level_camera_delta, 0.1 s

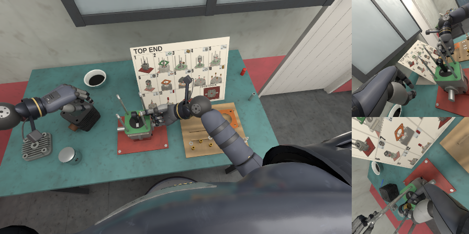R -120 562 300, -99 0 -13, -4 94 34, 5, tips 15 33 124, 15 62 125, 7 44 67, -10 41 59, -22 40 54. L -316 519 314, 29 91 30, -63 42 -65, 0, tips 15 -37 124, 16 -57 125, 6 -44 74, -10 -40 66, -21 -39 60. Base. Head -16 63. Camera 733, 0 89 45, 100 0 0

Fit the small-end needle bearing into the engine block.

R498500499500500500495t500505499i500496499m500500499r500500500l500500499 L500500500t500500500i500500500m500500500r500500500l500500500 B500500500 E500500
